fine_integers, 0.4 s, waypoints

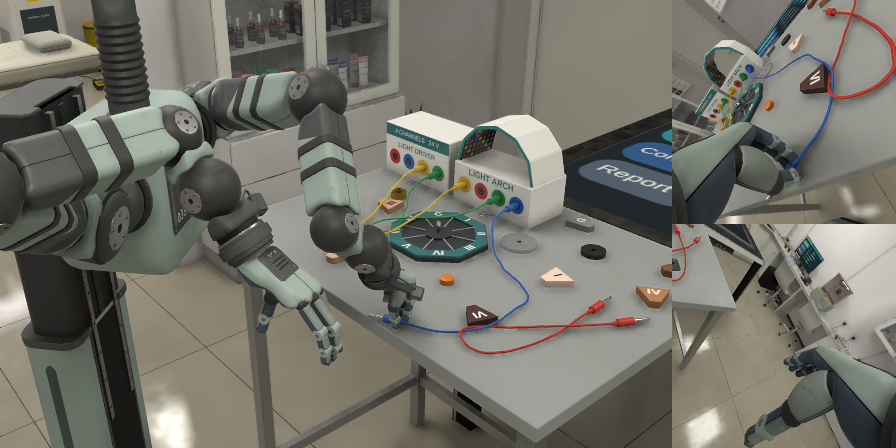R 377 -304 200, 0 0 -100, 95 -30 0, 81, tips 13 -10 103, 18 89 104, 3 90 105, -11 90 102. L 459 31 12, -2 1 -100, -32 -95 0, 7, tips 13 -27 104, 19 -46 105, 5 -49 105, -9 -33 51. Base. Camera 579 -1019 718, -19 87 -45, 98 19 -3
37695,-30380,20045,-25294,-18622,54,8060,1254,-1034,10329,1774,8898,10427,331,8962,10528,-1054,8989,10218,45859,3109,1228,-30982,5084,310,746,1259,-2730,10432,1934,-4612,10528,472,-4861,10528,-850,-3345,5100,0,0,0

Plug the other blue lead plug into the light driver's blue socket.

37700,-30388,20042,-25306,-18631,66,8060,1251,-1032,10330,1776,8897,10428,329,8961,10529,-1056,8988,10219,46084,2974,3125,-30986,5505,335,0,1341,-3908,10052,1830,-4060,10319,452,-4241,10280,-850,-3448,4793,7,8,0
